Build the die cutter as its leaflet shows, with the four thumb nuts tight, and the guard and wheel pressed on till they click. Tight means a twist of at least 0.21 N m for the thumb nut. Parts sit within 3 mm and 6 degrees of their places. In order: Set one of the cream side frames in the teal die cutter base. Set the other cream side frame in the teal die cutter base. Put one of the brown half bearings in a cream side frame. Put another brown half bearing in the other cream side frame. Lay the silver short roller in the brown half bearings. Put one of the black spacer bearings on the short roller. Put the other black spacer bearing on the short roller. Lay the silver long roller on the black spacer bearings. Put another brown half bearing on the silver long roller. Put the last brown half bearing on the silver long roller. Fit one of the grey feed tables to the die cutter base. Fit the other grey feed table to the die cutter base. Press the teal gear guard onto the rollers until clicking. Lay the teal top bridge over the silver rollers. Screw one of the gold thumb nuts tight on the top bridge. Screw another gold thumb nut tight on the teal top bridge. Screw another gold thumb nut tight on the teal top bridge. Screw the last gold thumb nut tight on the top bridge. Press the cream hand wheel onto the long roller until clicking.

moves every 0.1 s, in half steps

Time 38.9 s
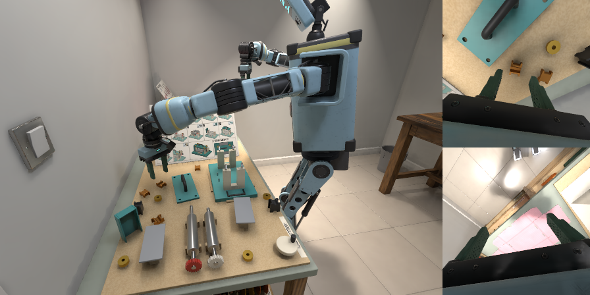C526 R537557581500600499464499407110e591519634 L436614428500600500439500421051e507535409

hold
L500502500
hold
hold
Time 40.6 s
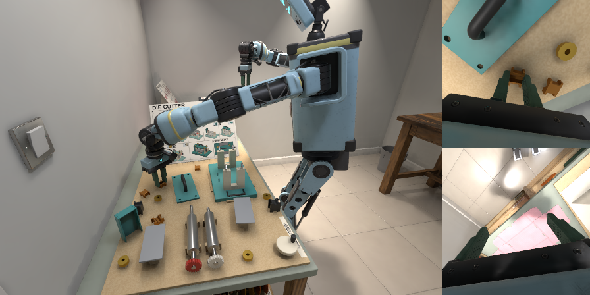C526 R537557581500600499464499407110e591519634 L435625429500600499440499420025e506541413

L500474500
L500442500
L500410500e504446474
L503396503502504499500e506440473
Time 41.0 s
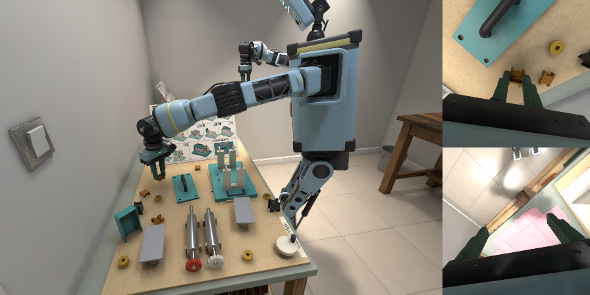C526 R537557581500600499464499407110e591519634 L435613429500600499440499420025e506534409

L513394507502524499500e512444465
L526410509499548498500
L543428516499566498500
L561448523500574500500
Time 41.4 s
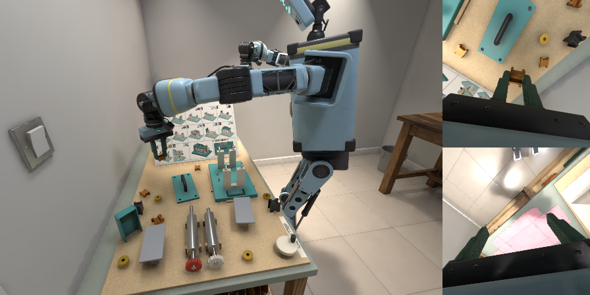C526 R537557581500600499464499407110e591519634 L441593431500600499417500444025e511524400

L575470527502574499500
L580486530501574497500e532490455
L581496532499574498500e530492461
L581500533499574498500e527498466
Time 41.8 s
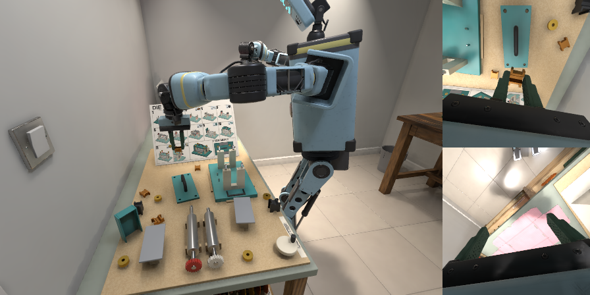C526 R537557581500600499464499407110e591519634 L458589437500600499400499498025e518522389

L583500531501576497500e525502471
L585502530501576497500e523504474
L583500531502574499500e522502476
L583500531500574500500
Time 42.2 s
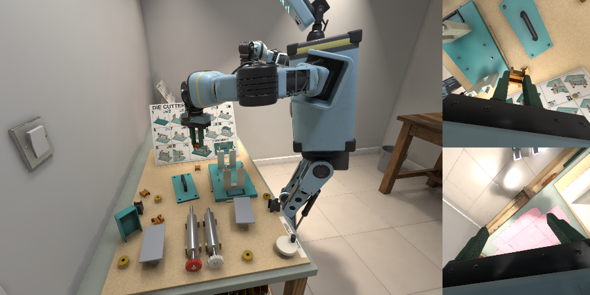C526 R537557581500600499464499407110e591519634 L475589443500600500412500547025e524522383

L581500532500574500500
L583500531501574497500
L583504531501574497500
L576510529499570498500
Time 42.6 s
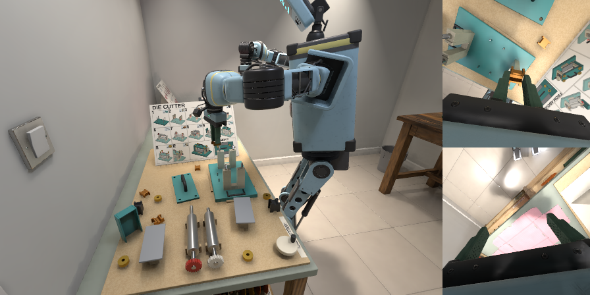C526 R537557581500600499464499407110e591519634 L493589450500600500452500588025e527523380

L556524520500550500500
L533536513500530500500e495504504
L514528506e495500504
hold
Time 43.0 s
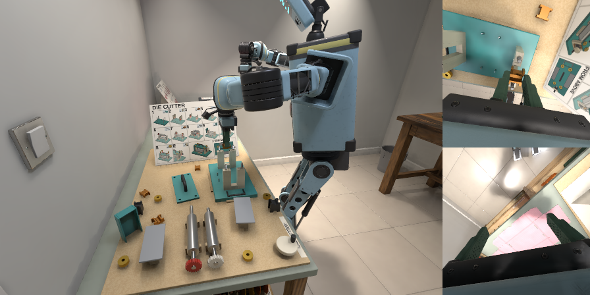C526 R537557581500600499464499407110e591519634 L504595454500600500485500599025e526524381

L500500500502500499500
hold
hold
L499512496498500494500
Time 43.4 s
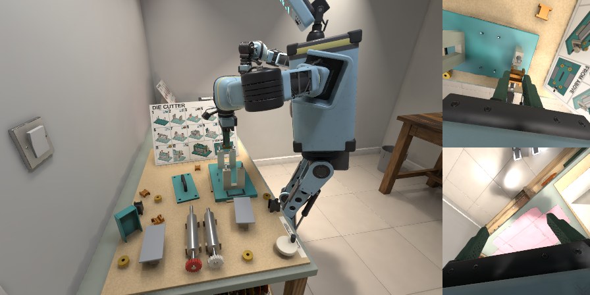C526 R537557581500600499464499407110e591519634 L504595454500600501485499599025e526524381

L498524494499500490500
L499526498
L500526500
L500538500
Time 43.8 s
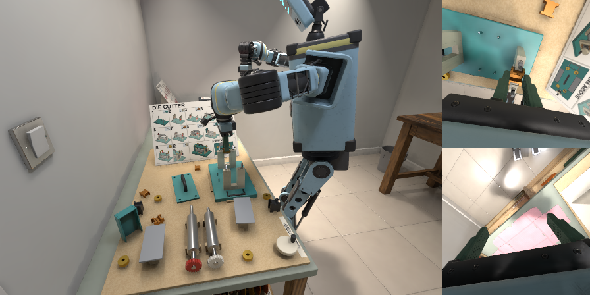C526 R537557581500600499464499407110e591519634 L504600454505600500485501599025e525526382

L500552500
L500558500
L500552500
L500538500
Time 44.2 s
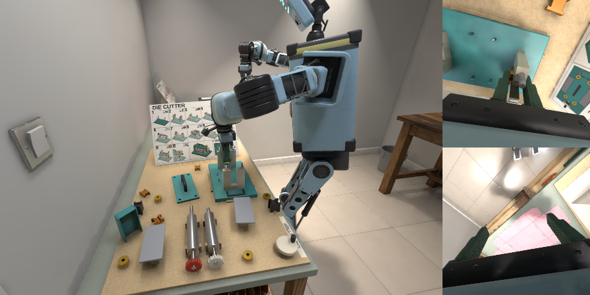C526 R537557581500600499464499407110e591519634 L504612454505600500485501599025e523529384

L500524500
L501510502
L500504500
hold
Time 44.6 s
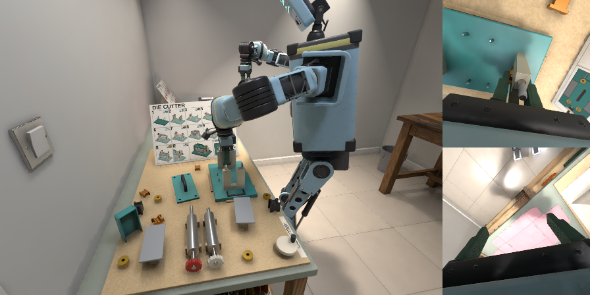C526 R537557581500600499465499407110e591519634 L504615454504600500485500599025e522530385

hold
L500500500
hold
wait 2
L500500500500500500514
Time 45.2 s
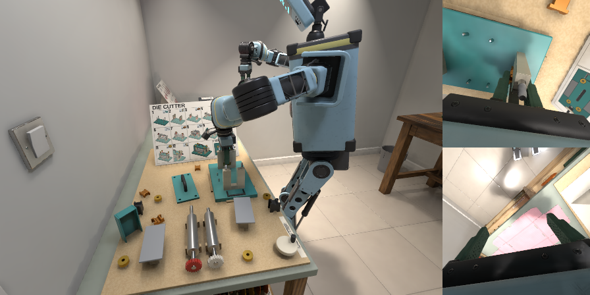C526 R537557581500600499464499407110e591519634 L504615454505600500485500599025e522530385

L500500500500500500508
hold
hold
L500488500
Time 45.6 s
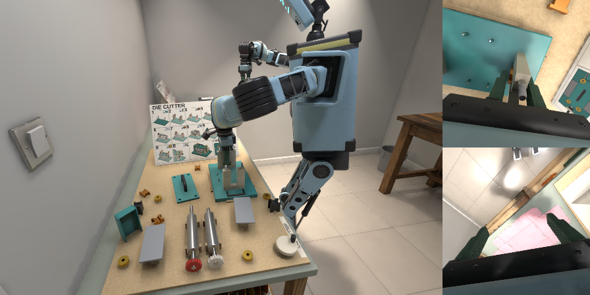C526 R537557581500600499464499407110e591519634 L504615454504600500485500599033e522530385

L500460500
L500426500
L498398501
L491398490500498500518
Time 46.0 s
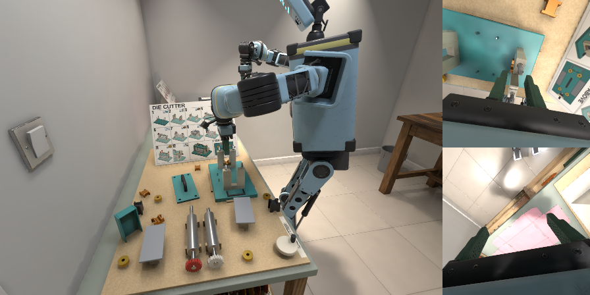C526 R537557581500600499464499407110e591519634 L504600454504600500485500599033e525527382

L469426461500490500500
L450466434500484500500
L436504415500480500500
L430530409498480501500
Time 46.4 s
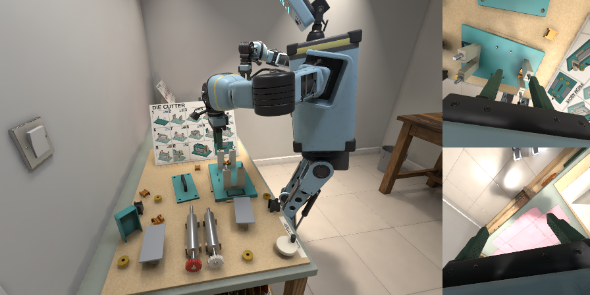C526 R537557581500600499464499407110e591519634 L496590444504600501476500597051e533526375

L427538407498482501500
L427536407499482503500
L427534405499480503500e505500496
L429536405499480503500e495498504
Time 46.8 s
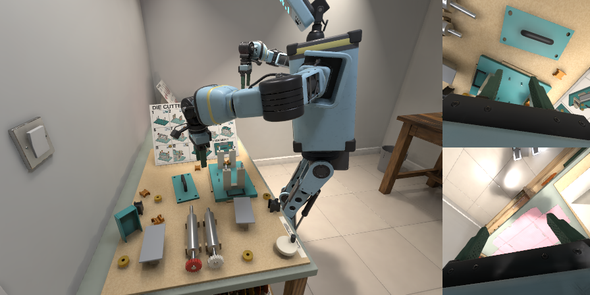C526 R537557581500600499464499407110e591519634 L478599420503600501460500592051e536527373

L427536407497482503500
L427538407497482503500
L427536407499480503500
L430534409499480503500
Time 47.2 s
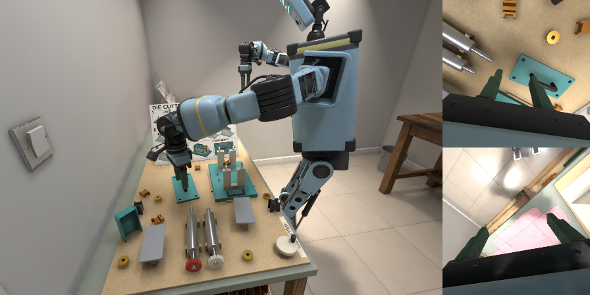C526 R537557581500600499464499407110e591519634 L461607399502600501447500585051e531528376

L434532416499484503500
L439530423497486503500
L449526436497486503500
L457520448499488503500
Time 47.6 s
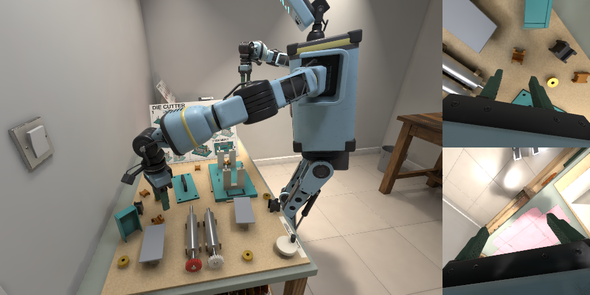C526 R537557581500600499464499407110e591519634 L449613382501600500437500578051e522533386

L474512470
hold
hold
hold
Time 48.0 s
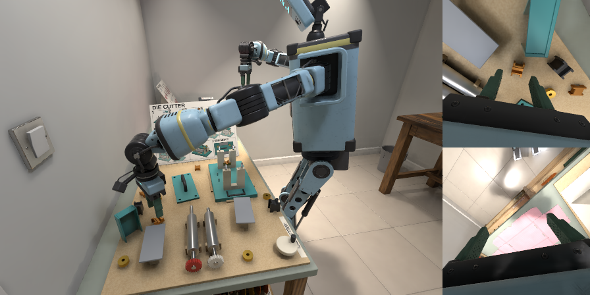C526 R537557581500600499464499407110e591519634 L445615379500600500436500576051e518536390

L497522503e491506511
L495544504499498503500e485518519
L495548504
L497536503
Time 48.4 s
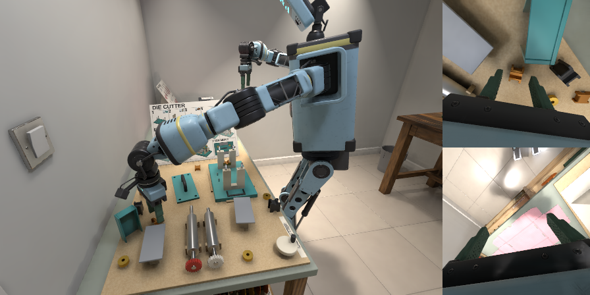C526 R537557581500600499465499407110e591519634 L444622379499600499435500576051e516539393

L501524502
hold
hold
L500500500500500500461
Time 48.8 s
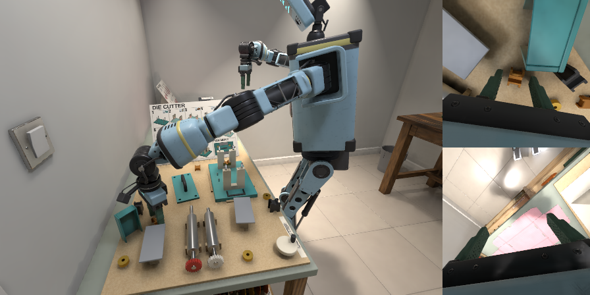C526 R537557581500600499464499407110e591519634 L445625379499600500435500576051e515541395

hold
hold
hold
hold
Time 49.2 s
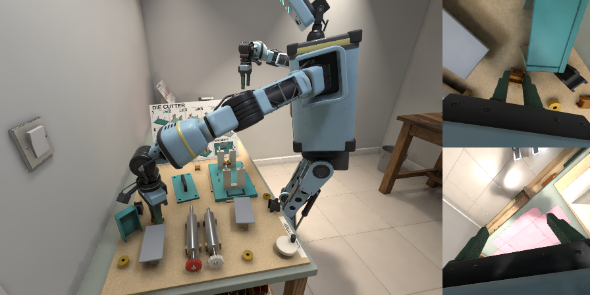C526 R537557581500600499464499407110e591519634 L445625379499600499435500576025e515541395

hold
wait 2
L500472500
L501442502
L500414500
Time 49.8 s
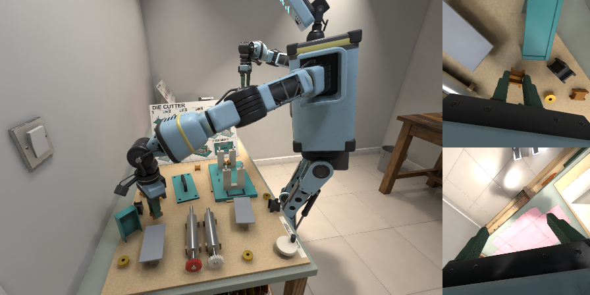C526 R537557581500600499464499407110e591519634 L444616380499600499435500576025e517537391

L503398503502502499500
L516390512501508497500
L534394521499514498500e547452448
L553426530500518500500e562464443
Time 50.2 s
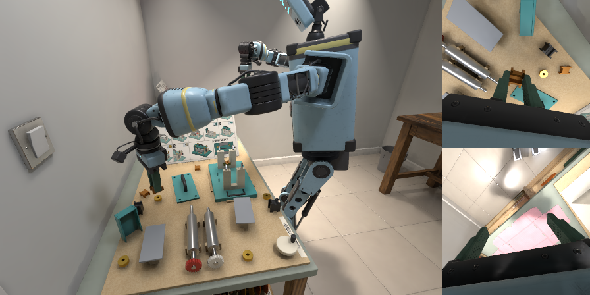C526 R537557581500600499464499407110e591519634 L449593383499600499441500581025e525526382

L571458539502518499500e565490445
L581478546501518497500
L594492555501522497500
L602498561502524499500
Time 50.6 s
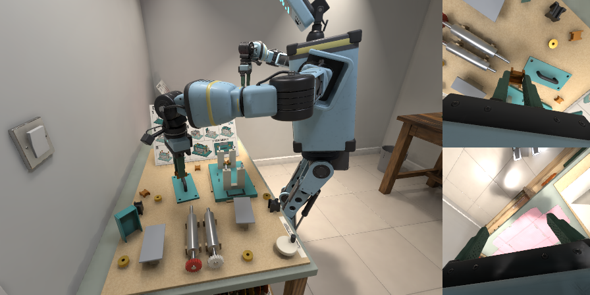C526 R537557581500600499464499407110e591519634 L466589392499600499452500588025e541526370

L609502561501524497500
L609502561501524497500
L607502563501524497500
L607504561501524497500e553518482
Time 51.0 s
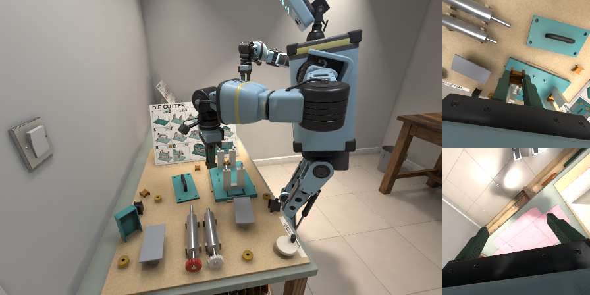C526 R537557581500600499464499407110e591519634 L492589407499600499471500596025e556530363

L604504560499524498500e550518485
L589514552499520498500e533512492
L561534534501514497500
L531540518501508497500
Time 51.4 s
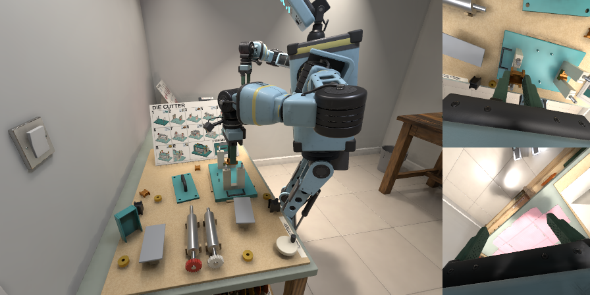C526 R537557581500600499464499407110e591519634 L509594416499600499484501599025e564533361

L511524507
L503506501
hold
hold
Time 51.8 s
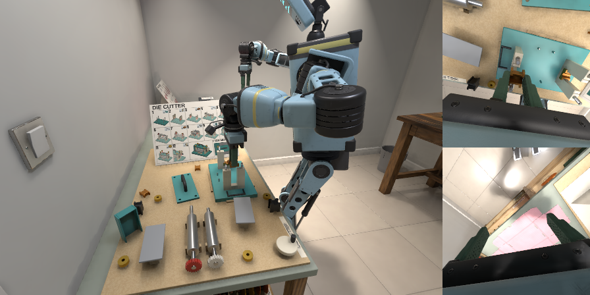C526 R537557581500600499464499407110e591519634 L509595416499600499484501599025e564533361

L501510497502500499500
L500522494502502499500
L501526496
L501528497
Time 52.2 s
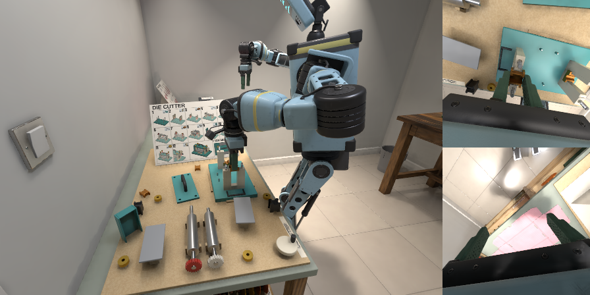C526 R537557581500600499464499407110e591519634 L509599415500600500485500599025e564532361

L500540500
L500552500
L500556500
L500552500
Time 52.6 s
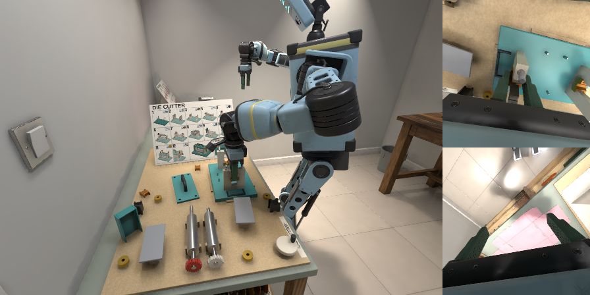C526 R537557581500600499464499407110e591519634 L509611415500600500485500599025e561532362

L500538500
L501522497
L501510497
hold
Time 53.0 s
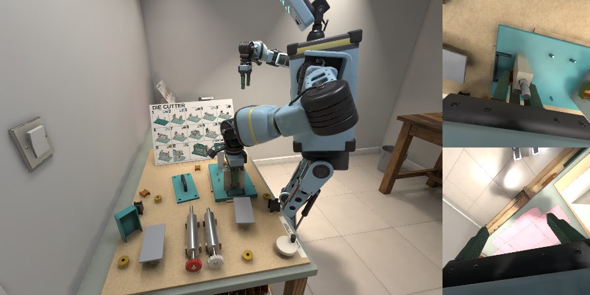C526 R537557581500600499464499407110e591519634 L510616415500600500485500599025e559531362

hold
L500500500500500500515
L500500500500500500508
hold
hold
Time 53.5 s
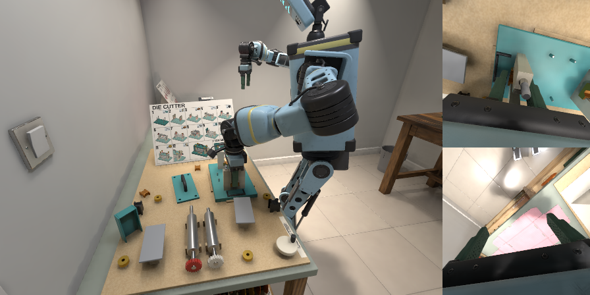C526 R537557581500600499464499407110e591519634 L510616415500600500485500599033e559531362

L498496501
L498468501e515508495
L500434500e529510493
L501406502e529506493
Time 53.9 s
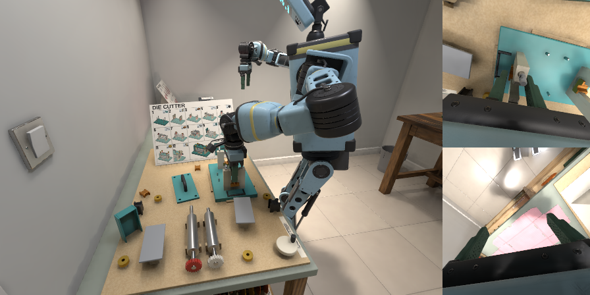C526 R537557581500600499464499407110e591519634 L509608415499600500485500599033e562533361

L499394496499494498513e522504495
L491408469499468498500e527506494
L479436439499442498500e528510496
L469472413500428500500e530506495
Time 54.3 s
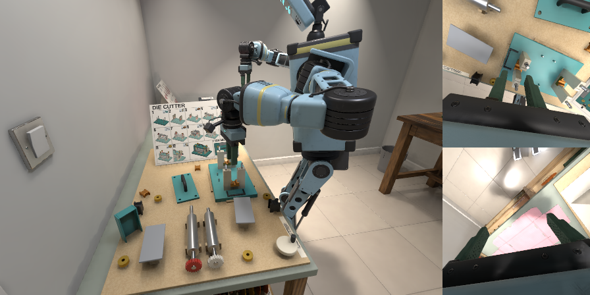C526 R537557581500600499464499407110e591519634 L508590411499600500469500595033e569534360

L463504400499426498500e522510497
L461514395500426500500
L463518392500426500500
L461514393498426501500
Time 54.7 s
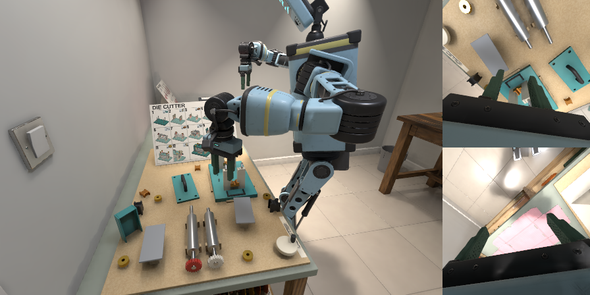C526 R537557581500600499464499407110e590519634 L500590388500600501423500563046e573535360

L462522397497426499500e488502502
L465542406498426501500
L470560421498430501500
L483566451498442501500
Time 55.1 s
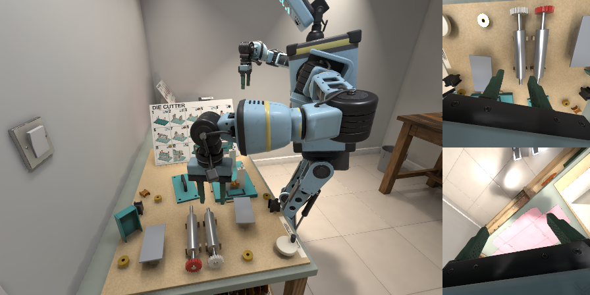C526 R537557581500600499464499407110e590519634 L491599365501600501400500506046e568535360

L493560477498456501500
L498538492498476501500
hold
hold
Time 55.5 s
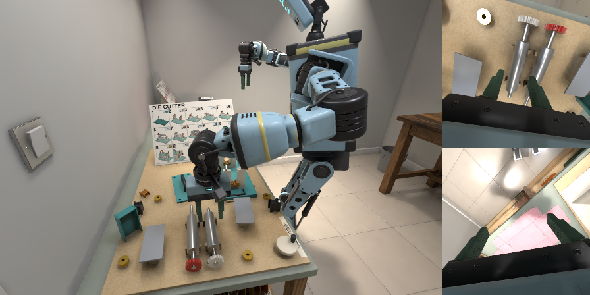C526 R537557581500600499464499407110e590519634 L490608362500600500401500485046e566534361

L501500502500500500500
hold
L500504500
L498522501
L496542501
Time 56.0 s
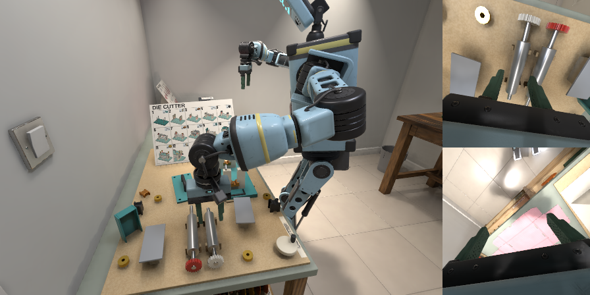C526 R537557581500600499464499407110e590519634 L490610362500600500401500484046e565534361

L497550499501500502500
L499548498
L498542501
L499536498e479492506
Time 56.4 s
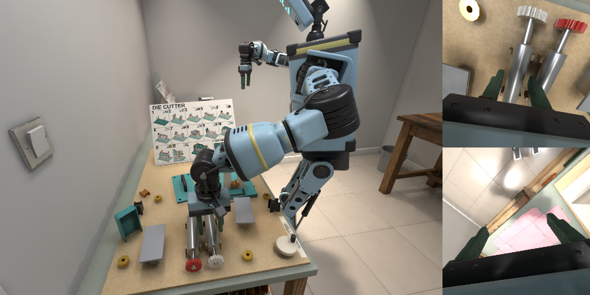C526 R537557581500600499464499407110e590519634 L489620362500600500401500484046e561533362

L500520500e487490504
hold
L500500500
L500500500500500500473
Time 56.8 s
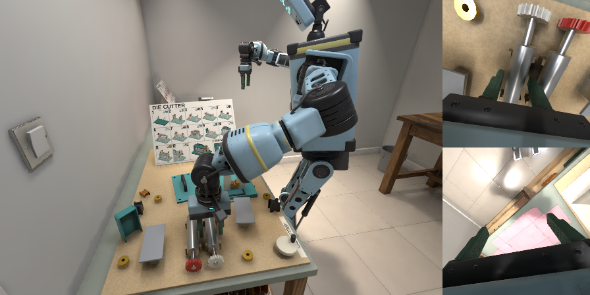C526 R537557581500600499464499407110e591519634 L490623362500600500401500484044e559532362

hold
hold
hold
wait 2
L498476501
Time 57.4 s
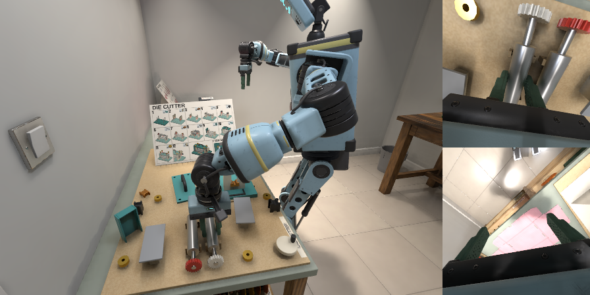C526 R537557581500600499464499407110e591519634 L490623362500600500401500484031e559532362

L498448501
L500418500
L503398501
L503390510e525506494
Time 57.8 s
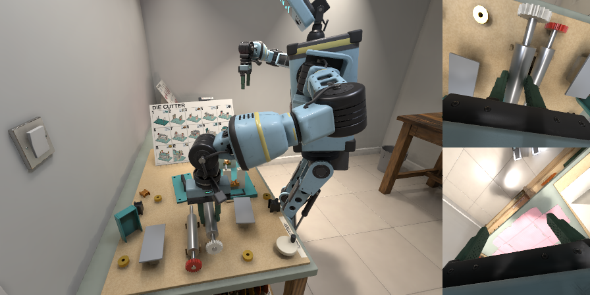C526 R537557581500600499464499407110e591519634 L490607362499600500401499485031e565532361

L505392522e520504496
L511408549e516502497
L518430578e512502498
L522462600e500500500
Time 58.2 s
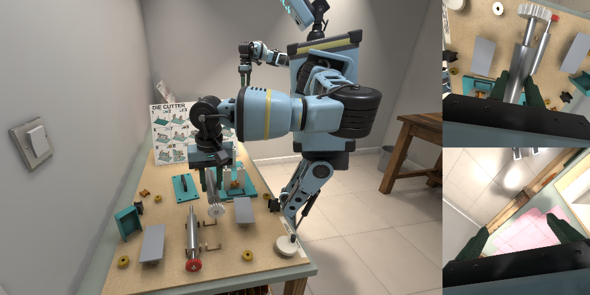C526 R537557581500600499464499407110e590519634 L492587373499600500401499484031e570533360

L523484610e494500502
L525494614e486496502
L528500613e475496506
L525492614e468492506
